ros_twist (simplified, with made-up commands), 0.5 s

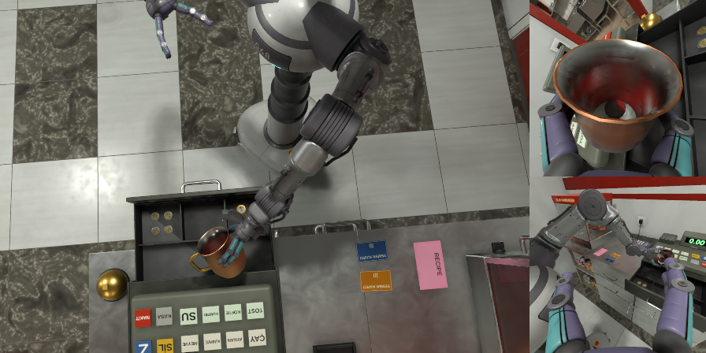R 252 -90 411, 16 97 -18, 99 -15 5, 83, tips 0 -50 96, 8 49 97, -8 49 97. L 521 202 191, 90 -11 -42, -41 -52 -75, 68, tips 0 39 97, 8 -40 97, -8 -41 97. Camera 443 260 1039, -13 -11 -99, -65 76 0

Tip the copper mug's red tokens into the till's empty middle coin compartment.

right_twist: {linear: {x: 0.000, y: 0.000, z: 0.000}, angular: {x: 0.00, y: 0.00, z: 0.00}}
right_gripper: {position: 0.083}
right_thumb: {thumb_x: 0.000, thumb_y: 0.000, thumb_z: 0.000}
right_index: {index_x: 0.000, index_y: 0.000, index_z: 0.000}
right_middle: {middle_x: 0.000, middle_y: 0.000, middle_z: 0.000}
left_twist: {linear: {x: 0.060, y: -0.069, z: -0.079}, angular: {x: 0.51, y: -0.22, z: -0.47}}
left_gripper: {position: 0.053}
left_thumb: {thumb_x: 0.000, thumb_y: 0.000, thumb_z: 0.000}
left_index: {index_x: 0.000, index_y: 0.000, index_z: 0.000}
left_middle: {middle_x: 0.000, middle_y: 0.000, middle_z: 0.000}
